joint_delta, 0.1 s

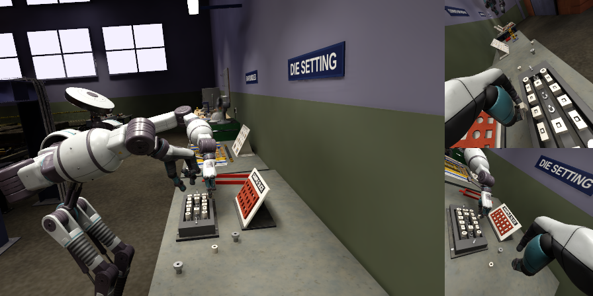R joints 122 69 -77 75 123 -73 -49, 774 -505 1183, 12 16 -98, 58 79 20, 9, tips 21 37 153, 24 80 155, 8 54 93. L joints 132 27 -114 94 110 -33 -11, 750 -89 975, 1 -4 -100, -35 94 -4, 2, tips 21 -41 153, 24 -72 154, 9 -56 79. Torso joints 430. Base. Camera 1060 -1370 1497, -17 96 -22, 98 16 -8

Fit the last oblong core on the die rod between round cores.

R496501499501501503499501t500500500i499499500m500501500 L497457510489506502509498t502488497i502512496m500500500 T503 B500500500
